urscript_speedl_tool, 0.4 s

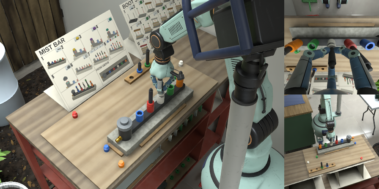R 78 928 905, 1 100 -3, -95 0 -31, 11, tips 0 -13 146, 13 7 146, -11 6 146. Base. Camera 1082, 0 73 68, 100 0 0

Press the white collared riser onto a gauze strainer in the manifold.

speedl(in_tool([0.000, 0.000, 0.026, 0.00, 0.00, 0.00]), a=5)
rq_move(255)
set_thumb([0.000, 0.004, -0.003])
set_index([-0.004, -0.004, -0.004])
set_middle([0.004, -0.001, -0.005])
set_base([0.000, 0.000, 0.000])
